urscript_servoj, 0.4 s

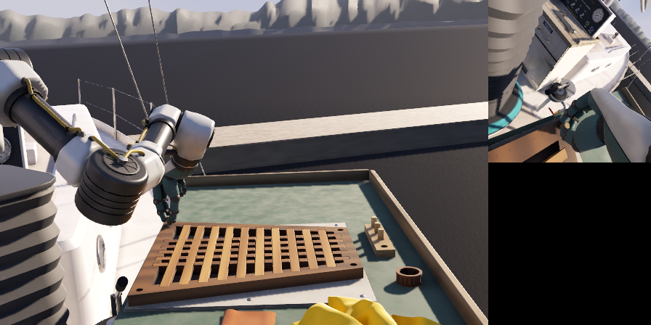R joints -6 59 130 86 -76 -44, 329 -262 45, 1 -1 -100, 20 98 0, 3, tips 16 36 124, 24 55 125, 6 52 125, -10 42 56, -22 42 51. Torso joints 391. Base. Camera -566 -1253 448, 74 64 -21, 64 -77 -5
servoj([-0.1034, 1.0365, 2.2624, 1.5063, -1.3330, -0.7732])
rq_move(248)
set_thumb([0.016, 0.036, 0.124])
set_index([0.024, 0.055, 0.125])
set_middle([0.006, 0.052, 0.125])
set_ring([-0.010, 0.042, 0.056])
set_little([-0.022, 0.042, 0.051])
set_torso([0.391])
set_base([0.000, 0.000, 0.0000])

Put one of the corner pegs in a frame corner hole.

servoj([-0.1056, 1.0180, 2.2546, 1.4950, -1.3441, -0.7818])
rq_move(255)
set_thumb([0.016, 0.043, 0.122])
set_index([0.023, 0.050, 0.124])
set_middle([0.006, 0.049, 0.123])
set_ring([-0.011, 0.042, 0.056])
set_base([0.000, 0.000, 0.0001])
